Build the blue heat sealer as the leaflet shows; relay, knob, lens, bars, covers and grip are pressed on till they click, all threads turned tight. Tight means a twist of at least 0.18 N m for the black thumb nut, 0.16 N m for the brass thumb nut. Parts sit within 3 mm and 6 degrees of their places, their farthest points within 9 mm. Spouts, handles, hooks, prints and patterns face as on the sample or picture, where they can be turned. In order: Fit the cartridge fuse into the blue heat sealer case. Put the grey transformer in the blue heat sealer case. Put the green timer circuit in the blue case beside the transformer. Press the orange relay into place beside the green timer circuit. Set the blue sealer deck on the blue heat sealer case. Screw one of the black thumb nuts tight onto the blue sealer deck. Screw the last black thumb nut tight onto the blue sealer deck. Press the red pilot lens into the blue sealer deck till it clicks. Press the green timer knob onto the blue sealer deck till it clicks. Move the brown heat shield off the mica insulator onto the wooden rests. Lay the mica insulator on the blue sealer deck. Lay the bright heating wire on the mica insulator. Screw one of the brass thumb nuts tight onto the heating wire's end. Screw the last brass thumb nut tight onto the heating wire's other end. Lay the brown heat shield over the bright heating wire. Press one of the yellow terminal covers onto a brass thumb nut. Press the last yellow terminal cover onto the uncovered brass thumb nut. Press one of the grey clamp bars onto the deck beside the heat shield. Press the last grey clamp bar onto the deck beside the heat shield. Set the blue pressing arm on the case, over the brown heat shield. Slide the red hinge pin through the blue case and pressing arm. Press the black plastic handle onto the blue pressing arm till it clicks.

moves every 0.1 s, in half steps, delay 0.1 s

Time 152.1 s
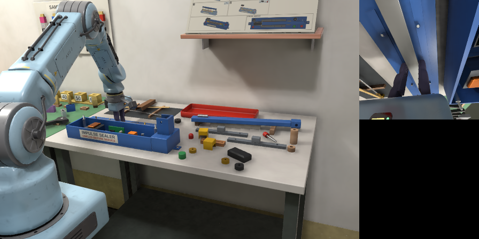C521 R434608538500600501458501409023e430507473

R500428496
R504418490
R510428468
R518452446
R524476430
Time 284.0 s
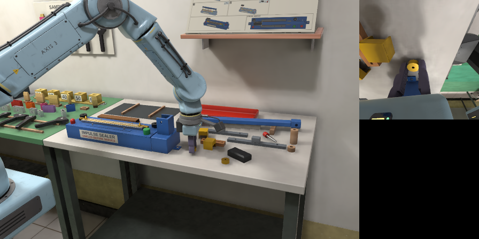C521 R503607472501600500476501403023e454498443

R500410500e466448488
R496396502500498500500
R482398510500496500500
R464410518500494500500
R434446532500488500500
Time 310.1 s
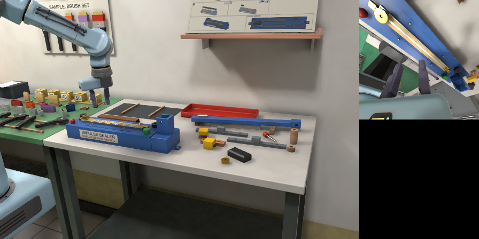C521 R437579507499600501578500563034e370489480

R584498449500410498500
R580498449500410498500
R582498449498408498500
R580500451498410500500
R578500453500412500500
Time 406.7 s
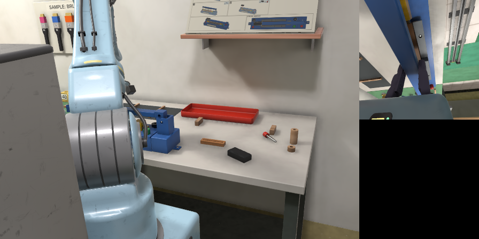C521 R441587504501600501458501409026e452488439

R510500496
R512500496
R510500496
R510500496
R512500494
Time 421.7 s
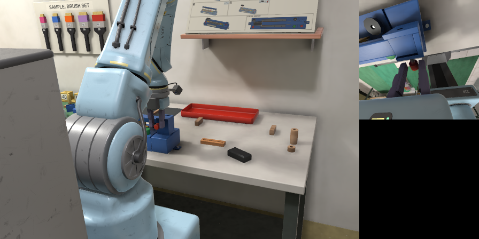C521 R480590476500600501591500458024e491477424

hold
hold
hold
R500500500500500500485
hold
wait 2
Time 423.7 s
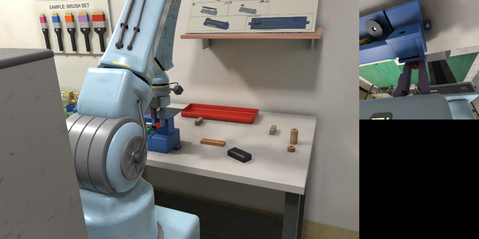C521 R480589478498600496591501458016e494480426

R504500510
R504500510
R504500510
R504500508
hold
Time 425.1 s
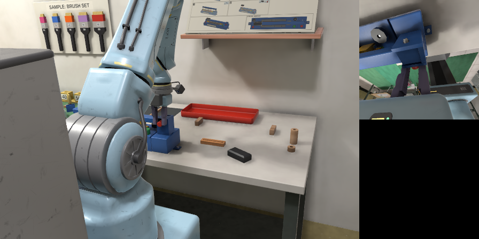C521 R481589480497600495591500458022e494481427

hold
hold
R502496500502500500522
R504490500
R504478500
R504468500500502500500
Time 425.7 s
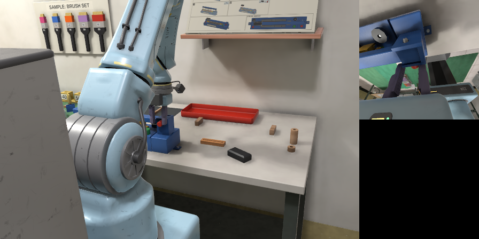C521 R482587480497600496591501458044e494479425

R514456496500510498500
R528448490500520498500
R546446482500538498500e494466456
R562450474500556498500e494466456
R568466472500572496500
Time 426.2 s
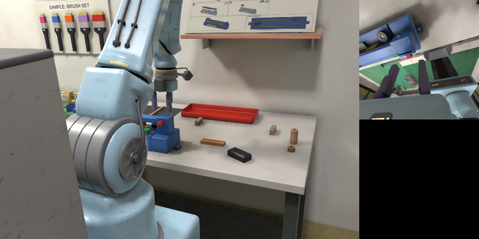C521 R490575477498600497579500439044e493471415

R572484474500584496500
R574496474500592496500
R576498471500596496500
R574500470500596496500
R572502472502594496500
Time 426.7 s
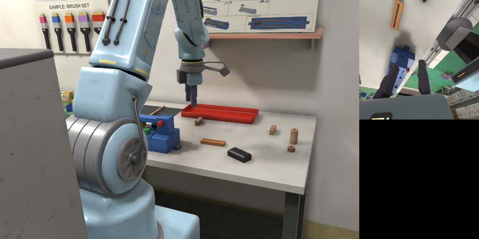C521 R510572469499600498507499400044e494468410

R570504474502588496500
R568514476502582498500
R558542480500568498500
R550572482500552498500
R540598486500536498500
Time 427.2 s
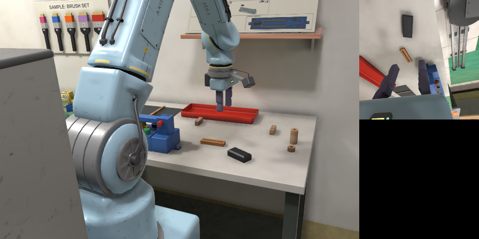C521 R529581462500600500434500425044e499472413

R534610486502526500500
R522586490502516500500
R514556494500510498500
R506524498
hold
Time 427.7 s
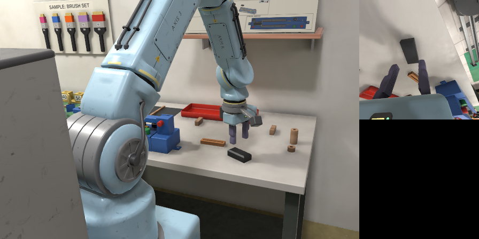C521 R534600459501600500423501436044e507482422

hold
hold
R500516502500504500500
R500534504500508500500
R500544504500508500500
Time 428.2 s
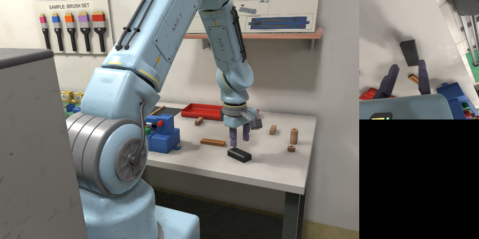C521 R534602460501600501422501438044e508485424

R500542502
R504532502500502500500
R504522502
R502510502
Re496502504
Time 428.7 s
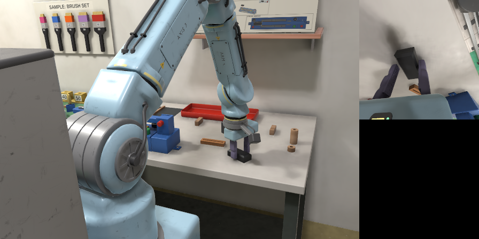C521 R535611460501600500420501441044e511490428

hold
hold
R500500498500500500480
hold
R500500500
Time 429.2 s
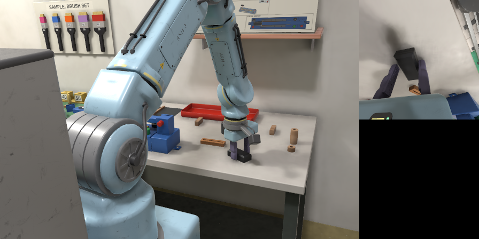C521 R535611460501600500420501440037e510490428

hold
hold
hold
hold
hold
R500490500
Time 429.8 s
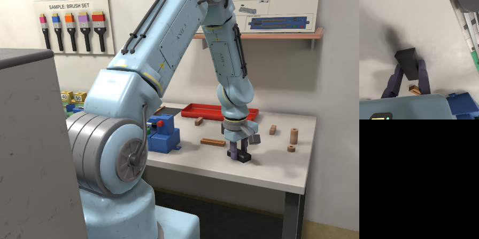C521 R535611461501600500420501440032e510490428

R500480500
R494464502
R486450506
R466432514500498500500
R448420522500494502500
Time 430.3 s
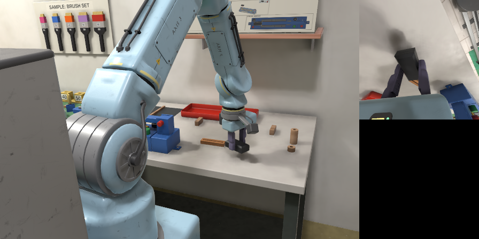C521 R530597463501600501420501440032e504482424

R436414528
R434416530500496500500
R428418532500494500500
R420428535500492500500
R410450541498490500500e440482496
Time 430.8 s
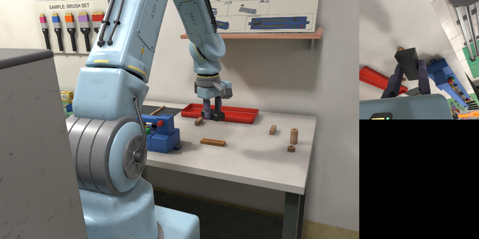C521 R512577471501600501424501435032e488471417

R402474545498488500500e444496510
R400492545500488500500e452504516
R400498545502488500500e454508520
R394500547500486500500
R390500549500486500500
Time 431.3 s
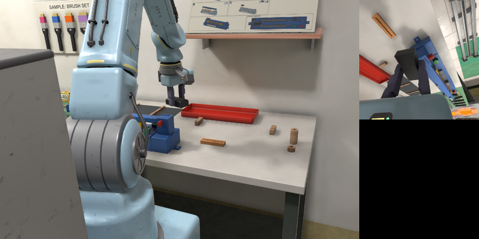C521 R485574483501600501432501427032e474471421

R396500547500486502500
R398500545500486502500
R394502547500486500500
R390500549500486500500
R390500549502486500500
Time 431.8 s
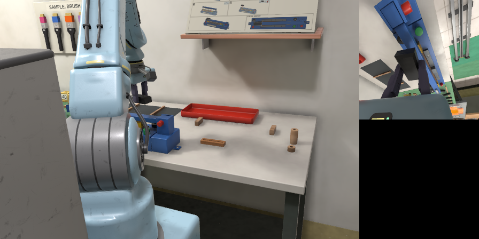C521 R456574497501600500442501418032e461478429

R388500549502486500500
R394500547500488500500
R396502547500488500500
R396508547500488500500
R394514547500490500500
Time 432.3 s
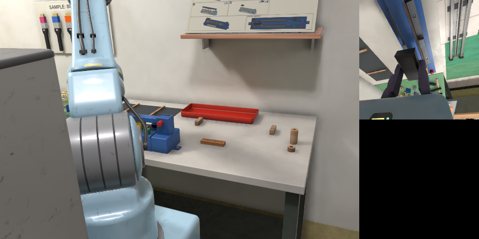C521 R423575511501600500454501411032e447491439

R402522543500492502500
R416528537502494502500
R442526526502496500500
R466520516
R486512508
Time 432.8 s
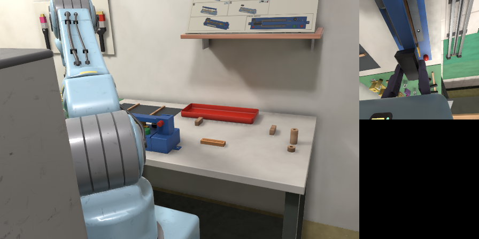C521 R407581519501600501457501410032e435508446

hold
hold
R500498500500498500500
hold
hold
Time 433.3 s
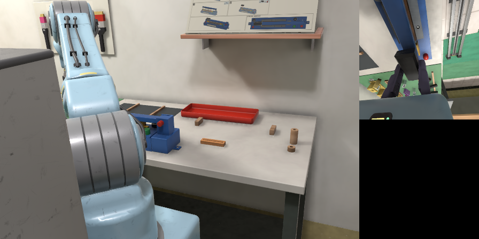C521 R406581519500600501458501409032e435509446

hold
R500504500
R500508500
R500512500502500500500
R500512500
R500510498
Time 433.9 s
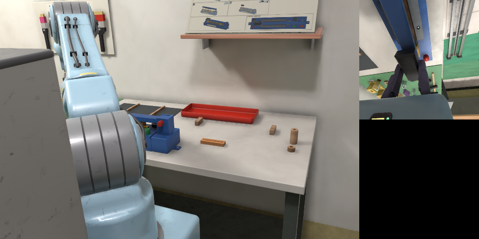C521 R406584519501600502458502409032e435509446

R500512498
R500512500
R500510500
hold
hold
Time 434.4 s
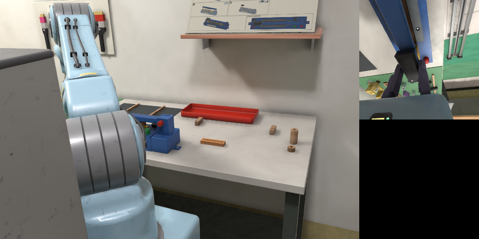C521 R406586519501600502458502409032e435510447

R500512500
R500518500
R500520500
hold
R502518502498500502500
hold
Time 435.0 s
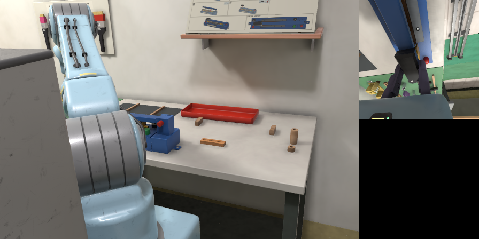C521 R406586519501600502458503409032e435510447

hold
R500510500
R500502500
R500500500
hold
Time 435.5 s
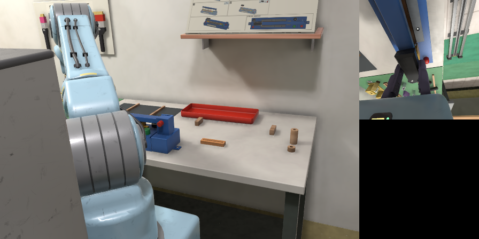C521 R406586519500600502458502409032e435510447

hold
R500502500500500500510
R500502500500500500506
hold
hold
hold
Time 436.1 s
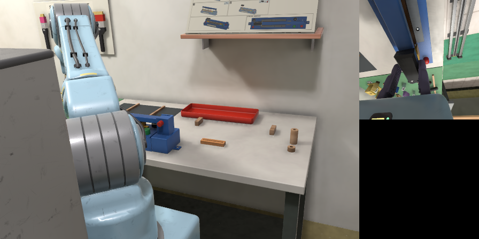C521 R406586519500600502458502409038e435510447

hold
R500492500
R500484498
R498470496
R498456496
R494440488e494468480
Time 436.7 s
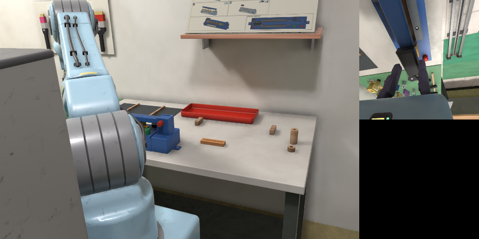C521 R406580519500600502458502409038e435507445

R490430474
R480420456
R476418444
R478434450
R484452464
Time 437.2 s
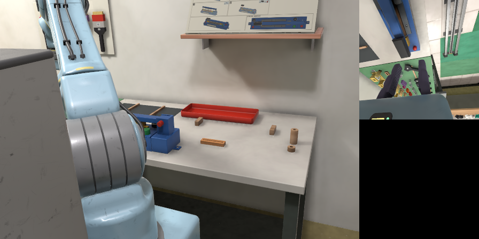C521 R401560507500600502458502409038e434491434

R492476482
hold
R500502500
hold
hold
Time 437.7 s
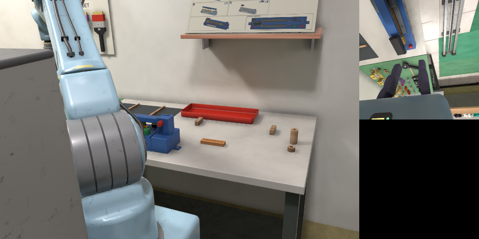C521 R400557505500600502458502409038e434489432

hold
hold
hold
hold
hold
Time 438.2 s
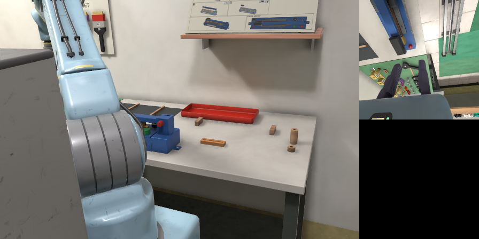C521 R400557505500600502458502409038e434489432

hold
hold
hold
hold
hold
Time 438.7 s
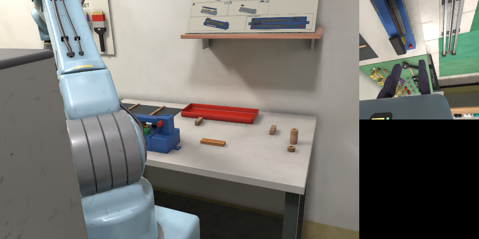C521 R400557505500600502458502409038e434489432

done
